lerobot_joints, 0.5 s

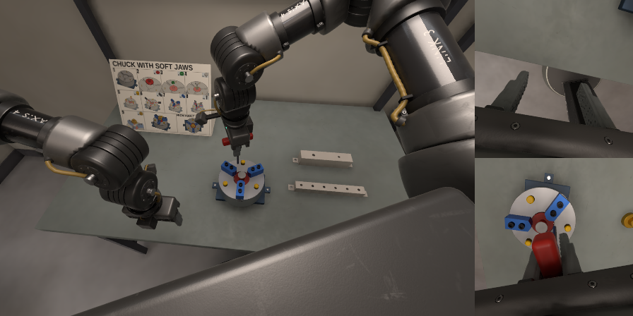R joints 110 15 -118 114 -61 9 -82, 461 -122 1038, 1 0 -100, 100 -2 1, 17. L joints 97 11 -114 136 -69 -11 9, 332 121 973, 0 0 -100, -38 -92 0, 69. Torso joints 826. Base. Head -17 56. Camera 119 -22 1511, 54 -17 -83, -30 -95 0
{"right_j1.pos": 110.4, "right_j2.pos": 14.8, "right_j3.pos": -118.4, "right_j4.pos": 114.4, "right_j5.pos": -61.5, "right_j6.pos": 8.6, "right_j7.pos": -81.8, "right_grip.pos": 16, "left_j1.pos": 97.1, "left_j2.pos": 11.1, "left_j3.pos": -114.2, "left_j4.pos": 136.2, "left_j5.pos": -68.8, "left_j6.pos": -11.4, "left_j7.pos": 9.0, "left_grip.pos": 63, "t1.pos": 826.4, "forward.pos": 0.0, "left.pos": 0.0, "turn_left.pos": 0.0, "pan.pos": -17.3, "tilt.pos": 55.6}

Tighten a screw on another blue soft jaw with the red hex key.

{"right_j1.pos": 112.0, "right_j2.pos": 11.2, "right_j3.pos": -120.7, "right_j4.pos": 111.7, "right_j5.pos": -58.2, "right_j6.pos": 10.6, "right_j7.pos": -123.8, "right_grip.pos": 0, "left_j1.pos": 97.1, "left_j2.pos": 11.0, "left_j3.pos": -114.2, "left_j4.pos": 136.2, "left_j5.pos": -68.8, "left_j6.pos": -11.4, "left_j7.pos": 9.1, "left_grip.pos": 63, "t1.pos": 826.4, "forward.pos": 0.1, "left.pos": 0.0, "turn_left.pos": 0.0, "pan.pos": -17.2, "tilt.pos": 55.6}
